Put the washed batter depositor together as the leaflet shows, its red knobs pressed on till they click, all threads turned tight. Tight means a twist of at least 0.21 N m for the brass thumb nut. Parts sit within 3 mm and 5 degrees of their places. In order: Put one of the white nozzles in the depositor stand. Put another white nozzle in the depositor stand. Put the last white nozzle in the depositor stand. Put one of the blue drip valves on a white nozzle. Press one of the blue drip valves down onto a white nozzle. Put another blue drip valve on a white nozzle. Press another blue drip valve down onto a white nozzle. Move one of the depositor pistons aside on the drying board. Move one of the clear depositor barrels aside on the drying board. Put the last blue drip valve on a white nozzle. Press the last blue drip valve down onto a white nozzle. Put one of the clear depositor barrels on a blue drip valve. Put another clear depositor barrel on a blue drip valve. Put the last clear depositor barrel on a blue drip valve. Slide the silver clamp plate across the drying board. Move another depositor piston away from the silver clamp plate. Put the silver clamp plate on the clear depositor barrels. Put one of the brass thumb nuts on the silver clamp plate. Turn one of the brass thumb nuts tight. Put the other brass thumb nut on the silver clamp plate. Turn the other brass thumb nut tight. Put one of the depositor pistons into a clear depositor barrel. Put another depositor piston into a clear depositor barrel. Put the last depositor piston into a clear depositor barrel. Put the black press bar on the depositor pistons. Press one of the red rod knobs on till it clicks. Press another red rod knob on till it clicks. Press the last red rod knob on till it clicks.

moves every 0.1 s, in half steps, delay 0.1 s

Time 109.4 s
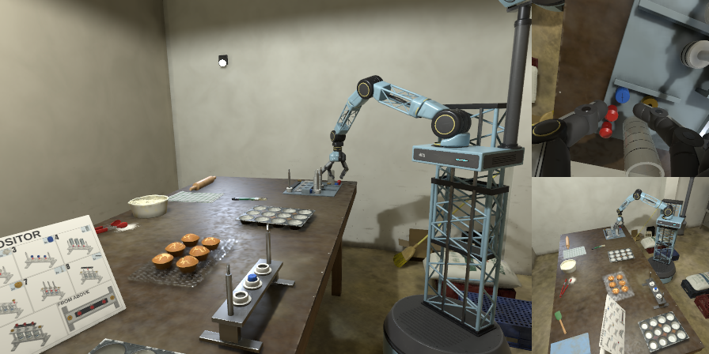C511 R614620842499600499400500507034t500471676i530625657m500527678r470623659e645474761

R498544500
R500534498
R504522499
R508510500
R511506498
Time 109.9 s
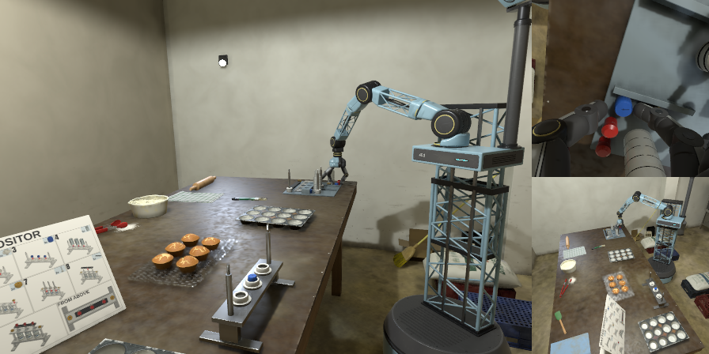C511 R615629842500600499400500507034t500471676i530625657m500527678r470623659e644481763

hold
hold
hold
Rt500504500m500496500r500502498
Rt500505500m500495500
Rt500505500m500495500
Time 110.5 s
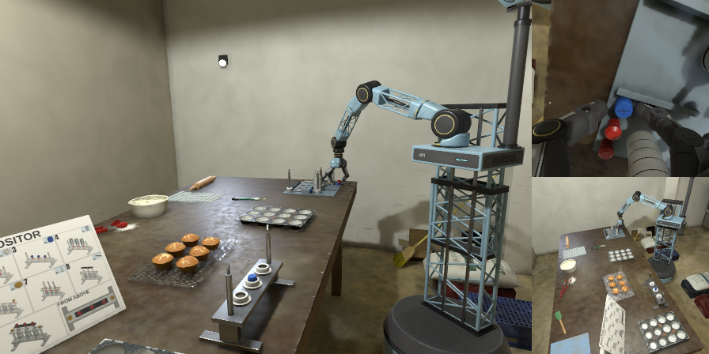C511 R615630842499600499400499507032t500471676i530625657m500527678r470623659e644480764

Rt500505500m500495500
Rt500505500m500495500
Rt500503499i500499501m500494498r500502498
Rt500510496i500494505m500484493r500499500
Rt500516493i500493506m500474488r500496504
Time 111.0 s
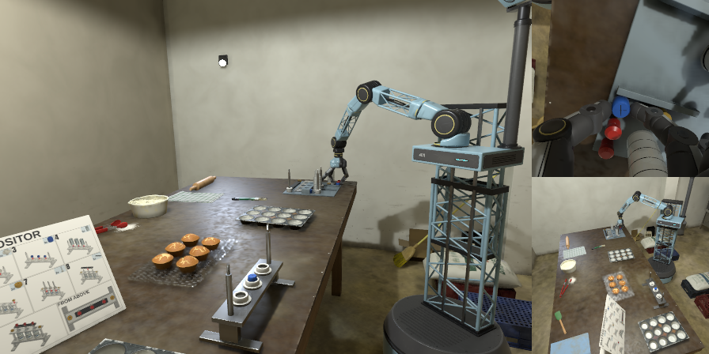C511 R615630842499600499400500507021t500477676i530624657m500521678r470621660e644480764

Rt500518492i500492506m500472487r500493505
Rt500519493i500492506r500493505
Rt500518493i500492506m500472488r500492506
Ri500492505r500492505
Ri500492505r500493504
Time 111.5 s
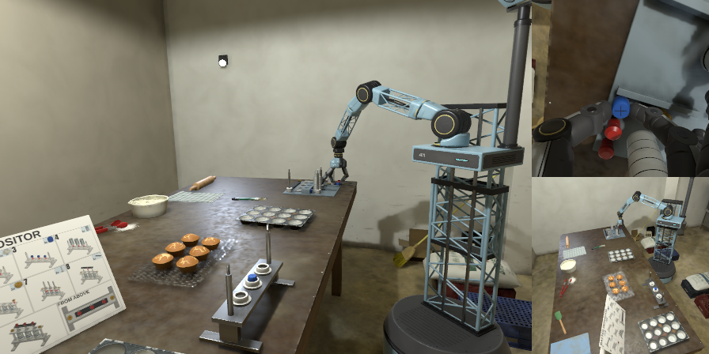C511 R615630842499600499400500507019t500478675i530612667m500520677r470611668e644480764

R502490498i500492505
R502474498i500492505r500494503e494484489
R501454496500502500500i500492504r500493503e494470480
R498438491500504500500e501456478
R501424488500508500500i500495502r500494503
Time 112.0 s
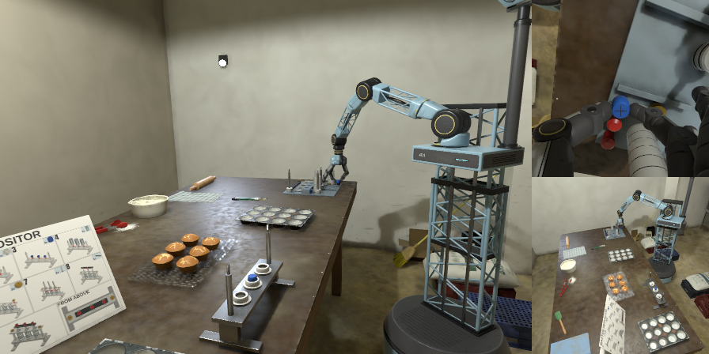C511 R615623842499600499400499508019t500478675i530599674m500520677r470599674e644477761

R502414480500514500500
R500408471500518498500
R499406467500520498500
R501408467498522500500
R501410467498522500500
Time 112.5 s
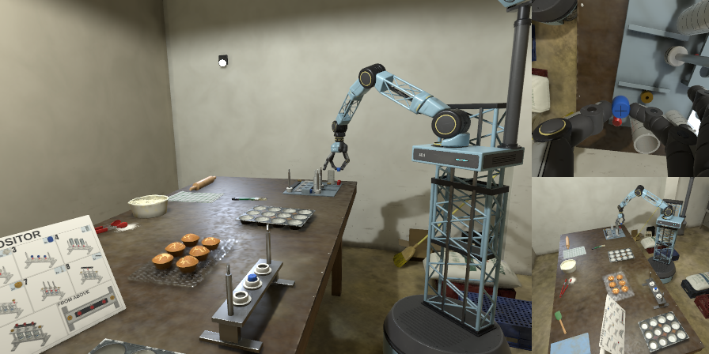C511 R615600835499600501403499523019t500478675i530596676m500520677r470595676e645459751

R502418472498520498500
R498430473498516498500
R500444482500512500500
R501458488500508500500
R502474492498506500500
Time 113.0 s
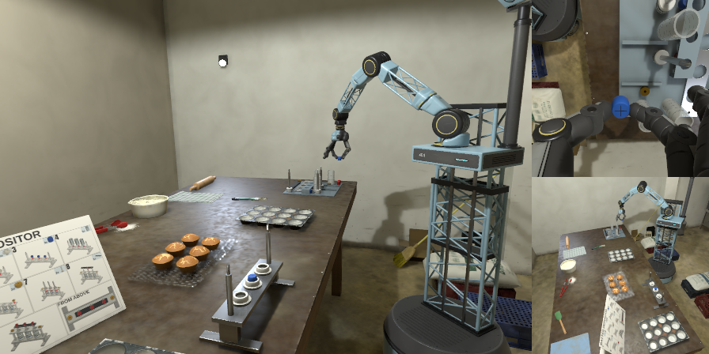C511 R616581829499600501407499537019t500478675i530596676m500520677r470595676e647445740

hold
hold
hold
hold
B501500502
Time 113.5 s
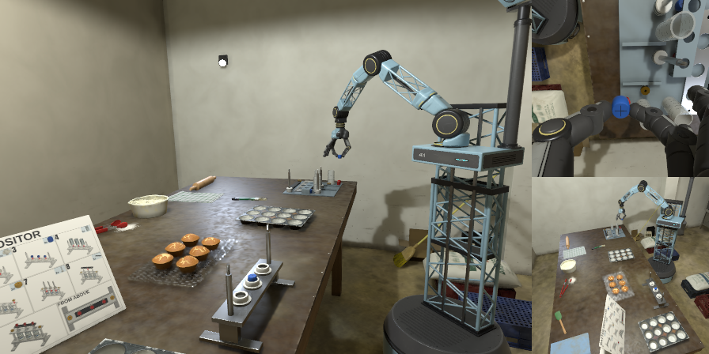C511 R616579828500600500408500539019t500478675i530596676m500520677r470595676e647443738

B506500507
B513500514
B520500522
R495500495 B526501529
B532501536
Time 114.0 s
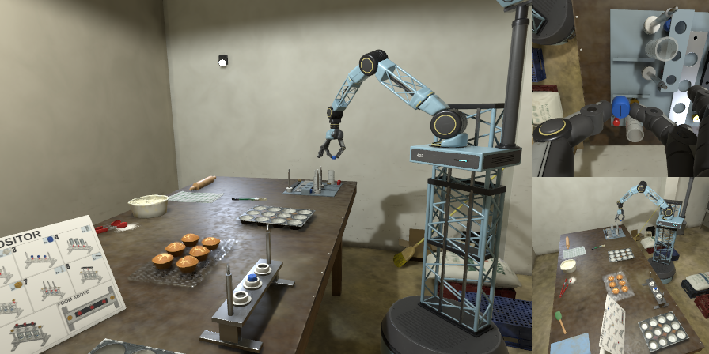C511 R602579819500600499406500534019t500478675i530596676m500520677r470595676e641444732

B538501541
B543502548
R498498498 B549502557
R497498495 B553503561
R498498498502500498500 B558503566
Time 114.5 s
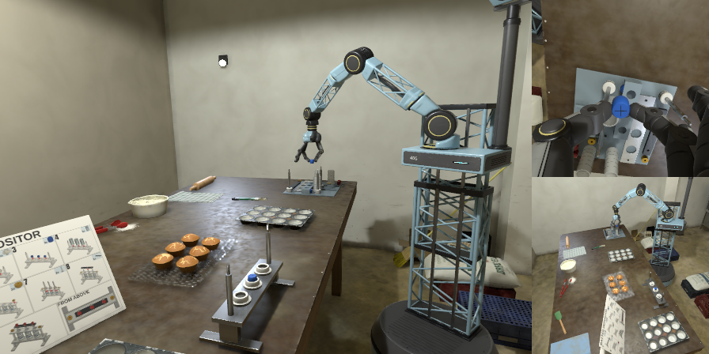C511 R560579781500600499401500517019t500478675i530596676m500520677r470595676e615443705

B561504571
B564504574
B566505576
R502498498 B568505578
B569505579
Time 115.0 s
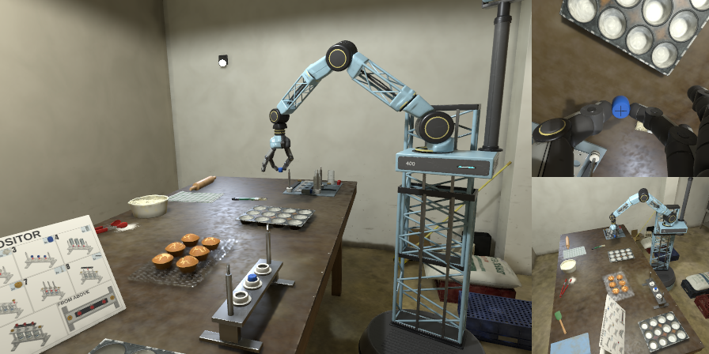C511 R511579711500600500401500489019t500478675i530596676m500520677r470595676e585444654

B569505578
B568505579
B567505578
B566505576
B564505572
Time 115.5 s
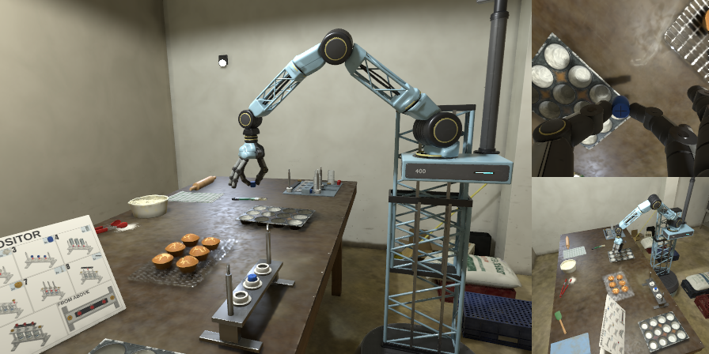C511 R481579624500600500408501461019t500478675i530596676m500520677r470595676e569444591

B560505569
B557504564
B553504559
R501500504 B548503554
B542503548
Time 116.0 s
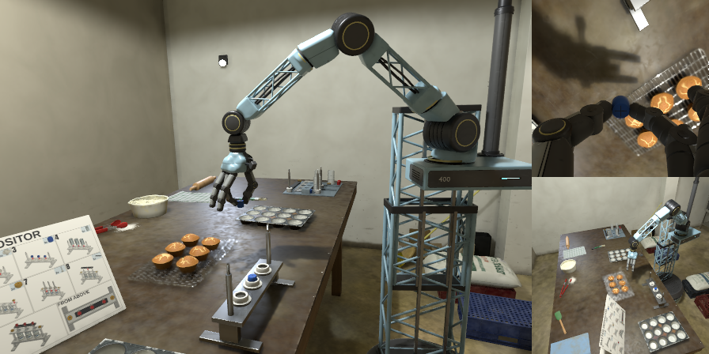C511 R477579546500600501421500439019t500478675i530596676m500520677r470595676e570444534

B537502540
R502498502 B531502533
B525502526
R502500502498500500500 B518501518
R499500506 B512501510
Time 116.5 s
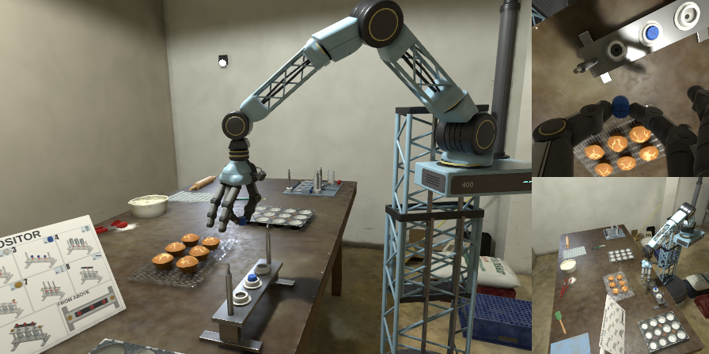C511 R483579503500600501430500428019t500478675i530596676m500520677r470595676e578444501

hold
hold
R502498502
hold
hold
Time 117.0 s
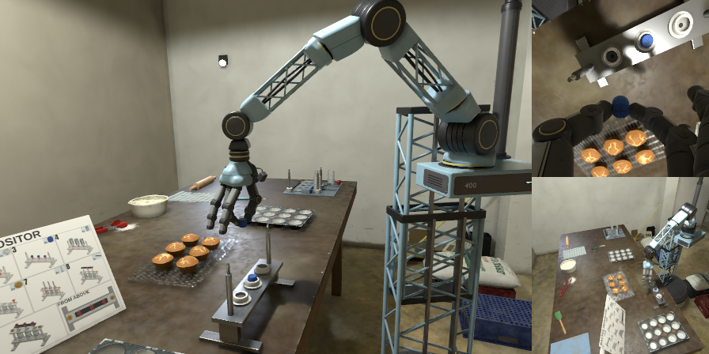C511 R484579500500600500431500428019t500478675i530596676m500520677r470595676e579443498

hold
hold
hold
R515500495500506500500 B500500500
R533504489500512500500
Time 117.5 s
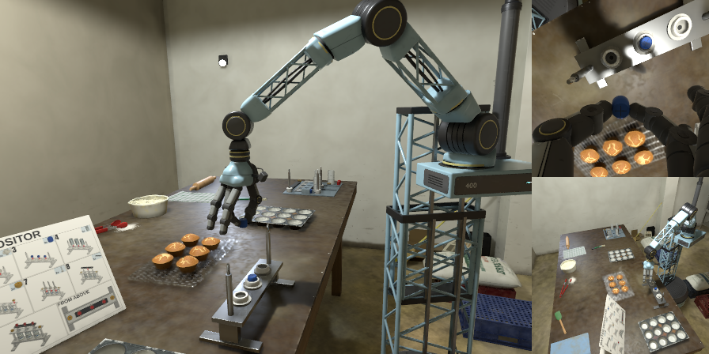C511 R484579500500600500431500428019t500478675i530596676m500520677r470595676e579443497

R548518484500516500500
R551532482500516500500
R546548483500516500500
R538556486502514500500
R524558491500508500500
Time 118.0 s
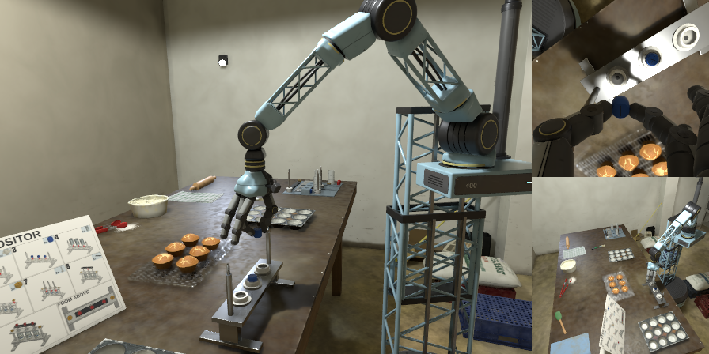C511 R496587496500600500421500439019t500478675i530596676m500520677r470595676e584441493

R511554496500504500500
R503554503
R502552500
R500544498
R500532500
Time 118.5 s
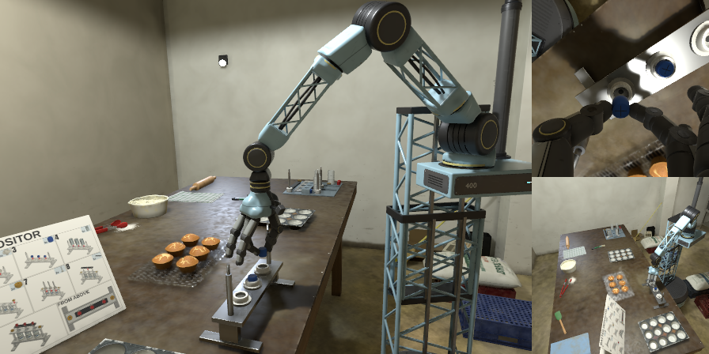C511 R498603495500600501419501441019t500478675i530596676m500520677r470595676e578449490

R500516500
hold
hold
hold
R500512502498500502500
R502524502497500503500
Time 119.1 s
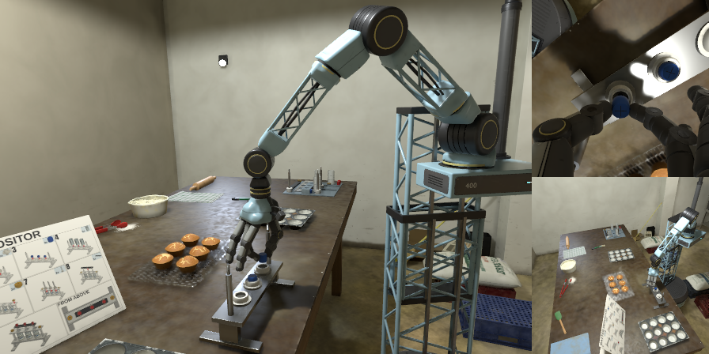C511 R498605495500600501419500441019t500478675i530596676m500520677r470595676e577450490

R501526504
R500518500
R500510498
hold
hold
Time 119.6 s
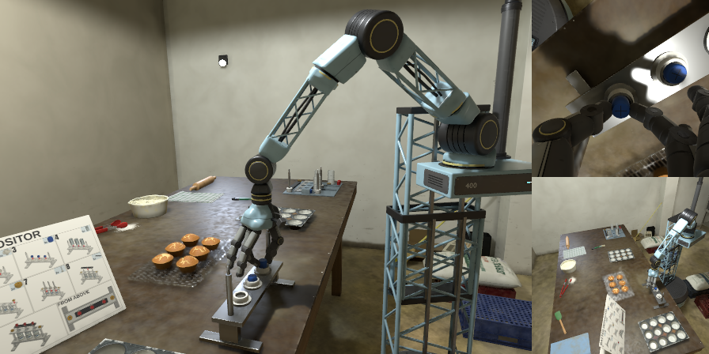C511 R498610495499600499419498441019t500478675i530596676m500520677r470595676e575452491

Rt500509497m500485495
Rt500499500m500499500
Rm500501500
hold
Rt500499500
Rm500500499
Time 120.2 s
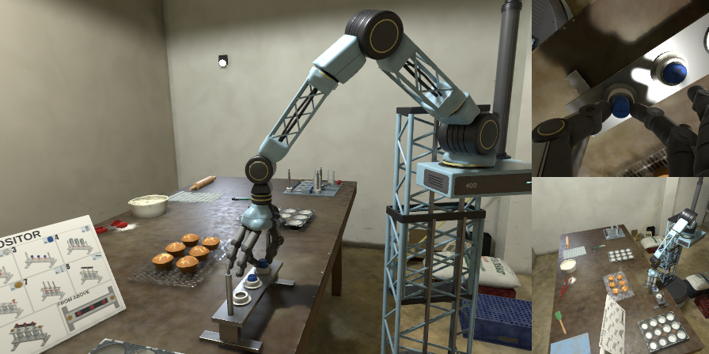C511 R498610495499600499419498441023t500477675i530596676m500523678r470595676e575452491

Rt500495500i500502499m500504500r500502499
Rt500492500i500514492m500508500r500515492
Ri500517491r500517491
Rt500496500i500516490m500503500r500516490
Ri500514490r500514490
Ri500512491r500512491
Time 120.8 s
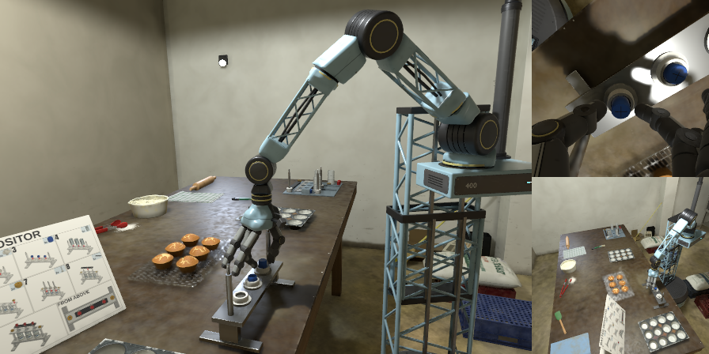C511 R498610495499600499419498441038t500469676i530613666m500530678r470613666e575452491

Rr500509493
Ri500504497
Ri500501499r500502498
hold
R500488500i500501499r500501499
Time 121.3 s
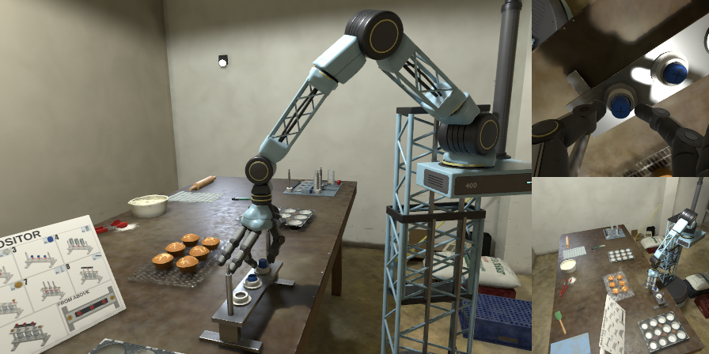C511 R498610495499600499419498441038t500469676i530623658m500529678r470624658e575452491

R500472500i500502498
R507464506
R522472513500500498500
R527486518i500503497
R525500518501500496500
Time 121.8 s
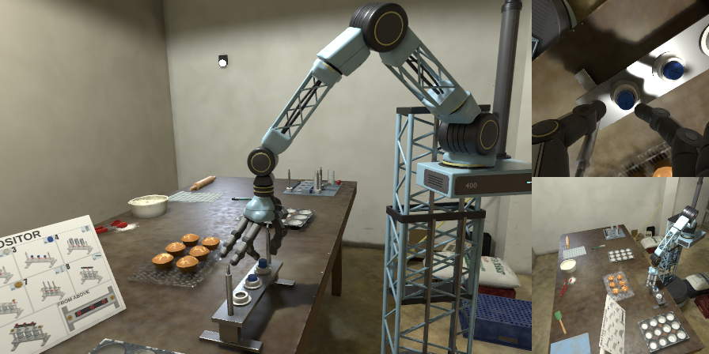C511 R502604497499600499419499441038t500469676i530622659m500529678r470624657e579447493

R516512512
R509522506
R502526502
R502530500e488520491
R502526500m500500501
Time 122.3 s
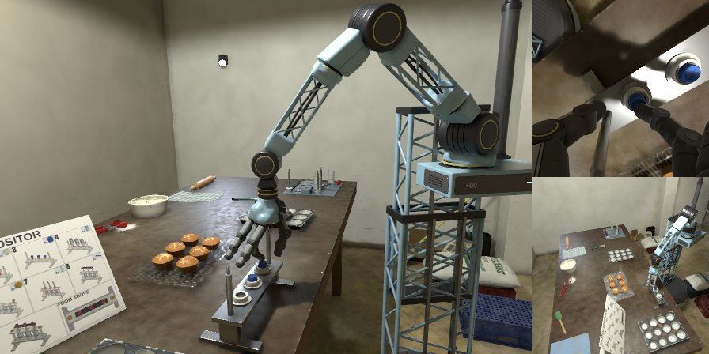C511 R504607499500600499419500441037t500469676i530622659m500529677r470624657e577448493

R502518500
Rm500502503
hold
Rm500503504
R503506503t500503500i500502498m500501503
R503488503t500504500m500499502
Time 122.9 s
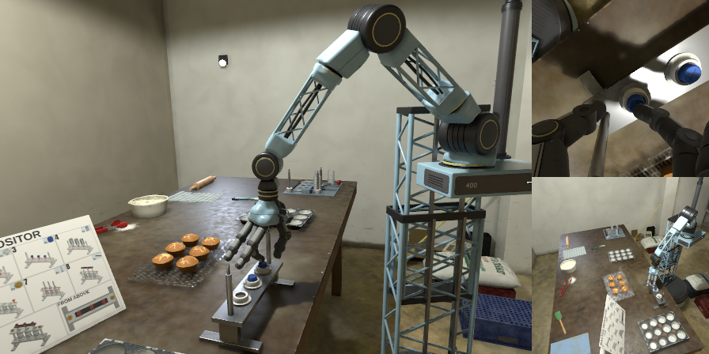C511 R503608499499600499419498441036t500469676i530622659m500527676r470624657e577449493

R502464500t500500501m500501501
R500432500t500510497i500501499m500484495r500497502
R502410500t500523491i500499501m500465485r500494505
R502400500t500501500i500504496m500500501r500501499
R505408515500506500500t500493503m500513506
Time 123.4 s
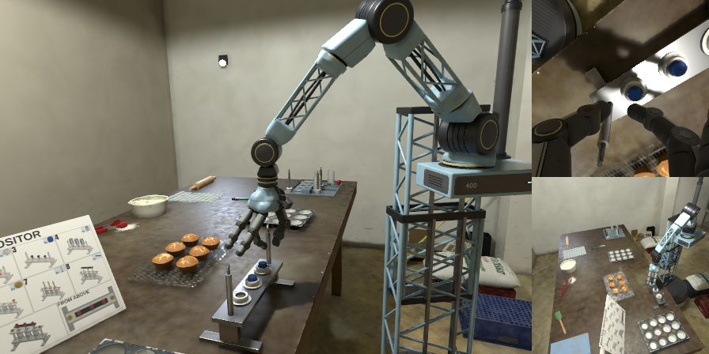C511 R504593499500600499419500441000t500483672i530620661m500506670r470621660e586438494

R512424541500518500500m500519507
R519448565500528498500i500505496
R521470576500534498500
R519490574500532498500
R519504565500528498500i500501499
